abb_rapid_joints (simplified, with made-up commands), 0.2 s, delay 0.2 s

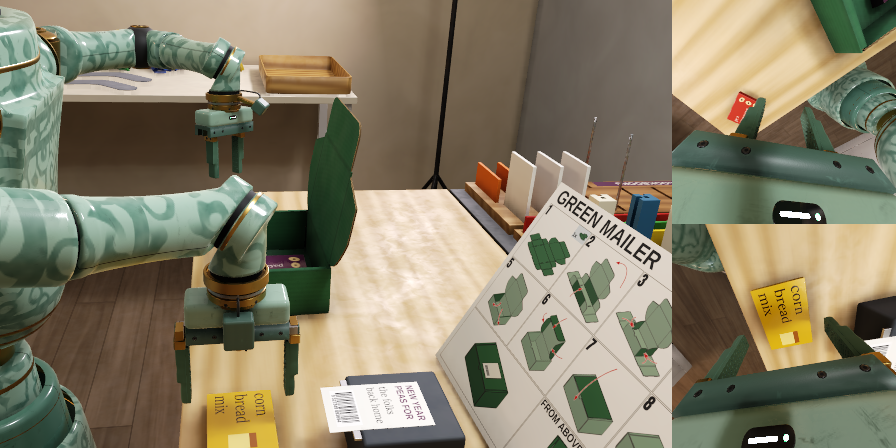R joints 108 78 -109 117 114 -94 -22, 419 -386 68, 0 0 -100, 100 -1 0, 106. L joints 95 62 -84 122 124 -106 43, 430 253 121, 0 -8 -100, -77 -63 5, 50. Torso joints 257. Base. Camera 390 -1024 542, 19 90 -39, 98 -19 4
T_ROB_R: MoveAbsJ [108.0,78.1,-108.9,117.0,113.6,-93.8,-22.0], v10, fine, tool0;
T_ROB_R: g_MoveTo 106.1;
T_ROB_L: MoveAbsJ [95.3,62.3,-84.4,122.4,123.9,-106.3,43.0], v10, fine, tool0;
T_ROB_L: g_MoveTo 50.3;
Set_torso [256.7];
Set_base [0.0,0.0,0.0];

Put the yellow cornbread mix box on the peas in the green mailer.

T_ROB_R: MoveAbsJ [101.8,75.9,-110.1,114.8,106.4,-85.8,-24.2], v150, fine, tool0;
T_ROB_L: MoveAbsJ [95.4,62.2,-84.4,122.4,124.0,-106.3,43.0], v10, fine, tool0;
Set_base [0.0,-0.1,0.0];
